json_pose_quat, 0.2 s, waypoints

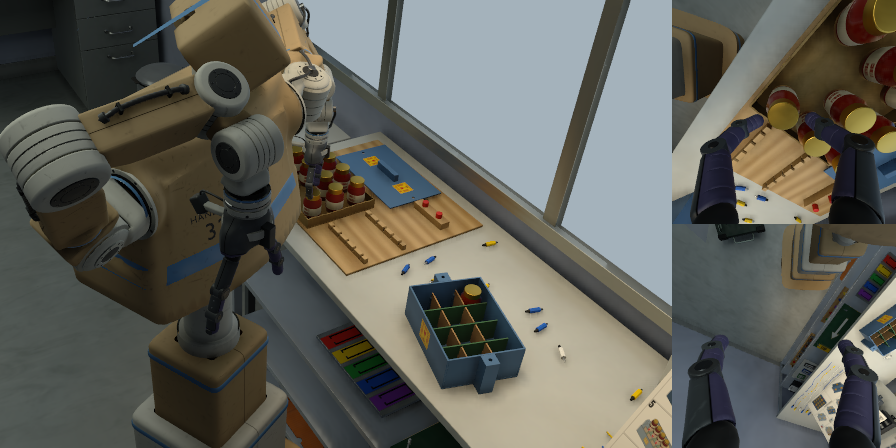R 265 -221 510, 0 0 -100, 0 100 0, 126, tips 0 -74 146, 0 74 147. L -119 577 102, 0 0 -100, -32 95 0, 48, tips 0 33 146, 0 -32 146. Base. Camera 741 -852 1222, -39 71 -59, 85 53 7
{"right": {"position": [0.265, -0.221, 0.510], "rotation": [0.001, -0.001, -1.000, 0.000], "gripper": 0.126, "thumb": [0.000, -0.074, 0.146], "index": [0.000, 0.074, 0.147]}, "left": {"position": [-0.119, 0.577, 0.102], "rotation": [0.002, -0.165, 0.986, 0.001], "gripper": 0.048, "thumb": [0.000, 0.033, 0.146], "index": [0.000, -0.032, 0.146]}, "base": [0.000, 0.000, 0.000]}

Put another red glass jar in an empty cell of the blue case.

{"left": {"position": [-0.120, 0.578, 0.091], "rotation": [0.002, -0.165, 0.986, 0.002]}}
